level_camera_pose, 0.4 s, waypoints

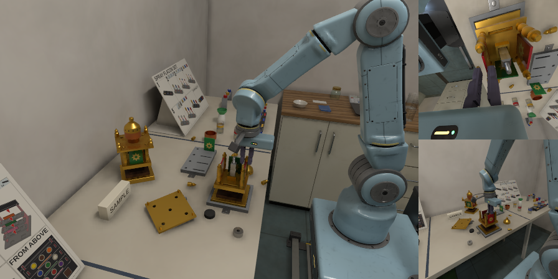R 121 442 724, 0 100 0, -96 0 27, 11. Base. Camera 590, 2 46 89, 100 -3 0
R530610431500600500404500527011 B500500500

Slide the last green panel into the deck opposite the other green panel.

R526605443500600500400500500011
